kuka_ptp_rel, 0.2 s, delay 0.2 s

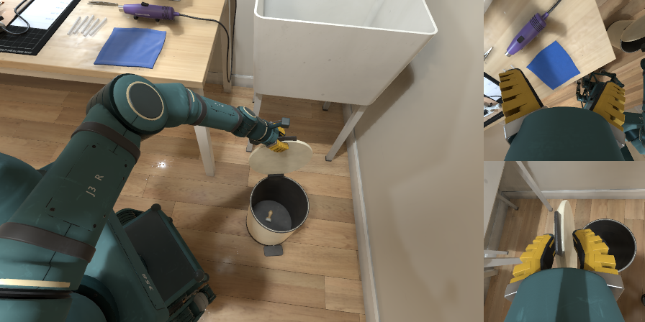R joints -47 106 -52 65 -29 15 -68, 692 28 615, 65 -32 -69, -50 -86 -8, 28. L joints 22 35 -7 57 -14 78 -25, 583 514 1012, 0 0 -100, 0 -100 0, 87. Torso joints 19. Camera 300 -224 1281, 31 36 -88, 79 -62 3

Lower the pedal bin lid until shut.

R: PTP_REL {A1 -2.28, A2 2.56, A3 -2.47, A4 2.52, A5 2.32, A6 -2.33, A7 2.81}
R: GRIP(25.8)
L: PTP_REL {A1 0.05, A2 -0.14, A3 0.00, A4 0.19, A5 0.02, A6 -0.09, A7 -0.05}
